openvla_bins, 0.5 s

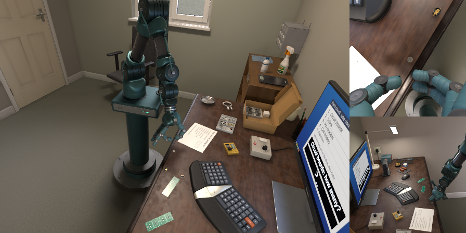R -6 119 966, 9 97 21, -97 14 -20, 16, tips 0 -19 128, 35 101 130, 12 15 130, -12 15 130, -35 101 130. Camera 699, 6 -82 -57

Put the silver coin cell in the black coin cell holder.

128 147 130 170 121 143 35 128 128 129 128 129 127 128 129 129 128 129 129 128 129 127
